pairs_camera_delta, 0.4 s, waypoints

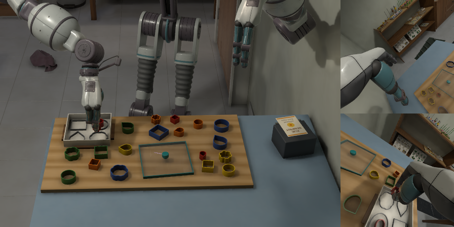R -261 34 1999, 0 82 58, -2 58 -82, 10, tips 21 36 154, 24 77 155, 9 56 81. L 212 -188 1637, -1 81 58, 27 -56 79, 119, tips 21 13 152, 30 -130 154, 6 -130 154. Base. Camera 2077, 1 -81 -58

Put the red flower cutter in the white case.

R: position x=+1 y=+7 z=+30 rotation rx=+0.8 ry=-0.4 rz=-0.6 grip=-10 thumb thumb_x=+0 thumb_y=+6 thumb_z=-1 index index_x=+1 index_y=-7 index_z=-2 middle middle_x=+0 middle_y=+0 middle_z=+0 | L: position x=+0 y=+1 z=+0 rotation rx=+0.0 ry=+0.0 rz=-0.1 | base forward=+0 left=+0 turn_left=+0.0
